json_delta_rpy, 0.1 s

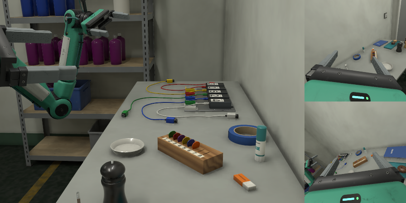R 565 -307 340, 74 66 -11, 58 -72 -38, 110. L 521 363 345, 86 -51 -9, -49 -75 -44, 110. Camera 781 -824 413, -11 95 -28, 99 11 -3

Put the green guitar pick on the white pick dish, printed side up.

{"right": {"position": {"x": 2.3, "y": 4.6, "z": -2.0}, "rotation": {"roll": -0.6, "pitch": -0.1, "yaw": 0.0}}, "left": {"position": {"x": 0.0, "y": 0.1, "z": 0.0}}}
